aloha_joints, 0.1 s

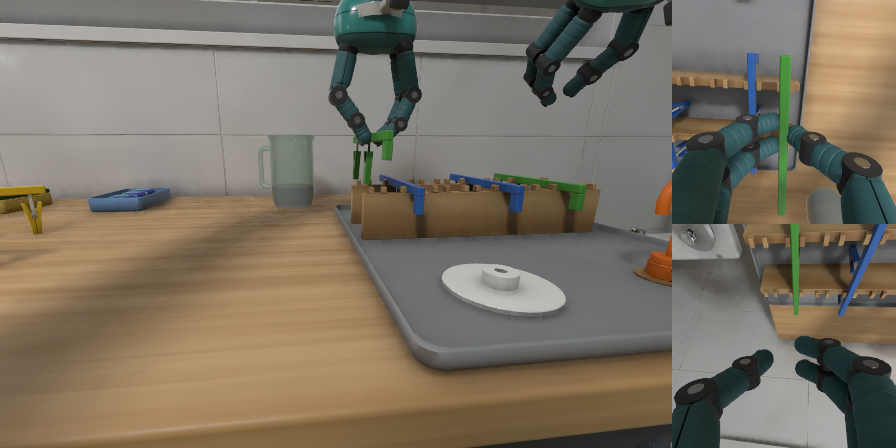R joints 103 85 -61 116 68 -76 -37, 596 -274 1073, 69 -4 -72, -7 99 -13, 18, tips 0 -18 146, 12 17 147, -12 17 147. L joints 123 23 -71 52 96 -100 -26, 573 -44 1018, 0 0 -100, -13 99 -1, 3, tips 0 10 145, 12 -11 146, -12 -10 147. Torso joints 420. Base. Head 0 14. Camera 194 0 1001, 97 0 -25, 0 -100 0
[2.141, 0.402, -1.233, 0.906, 1.682, -1.743, -0.457, 0.03, 0.000, 0.010, 0.145, 0.012, -0.011, 0.146, -0.012, -0.010, 0.147, 1.804, 1.478, -1.071, 2.023, 1.178, -1.330, -0.645, 0.14, 0.000, -0.018, 0.146, 0.012, 0.017, 0.147, -0.012, 0.017, 0.147, 0.420, 0.000, 0.000, 0.000, -0.001, 0.250]

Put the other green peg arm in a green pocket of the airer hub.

[2.177, 0.459, -1.200, 0.997, 1.680, -1.745, -0.179, 0.00, 0.000, 0.000, 0.141, 0.012, -0.003, 0.143, -0.012, -0.001, 0.143, 1.805, 1.477, -1.071, 2.023, 1.178, -1.331, -0.644, 0.14, 0.000, -0.017, 0.146, 0.012, 0.016, 0.147, -0.012, 0.016, 0.147, 0.420, 0.000, 0.000, 0.000, 0.000, 0.250]
